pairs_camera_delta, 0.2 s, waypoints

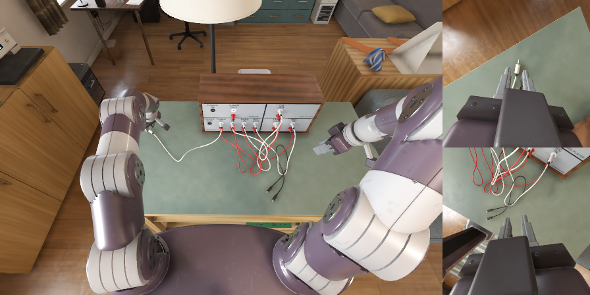R 338 1 673, -24 28 93, 77 -53 36, 24. L -343 -99 940, -33 29 90, 65 -63 43, 24. Base. Head 0 55. Camera 788, 0 -56 -83

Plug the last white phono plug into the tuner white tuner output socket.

R: position x=+0 y=+0 z=+0 | L: position x=-1 y=+1 z=+4 rotation rx=+0.4 ry=-0.4 rz=-0.1
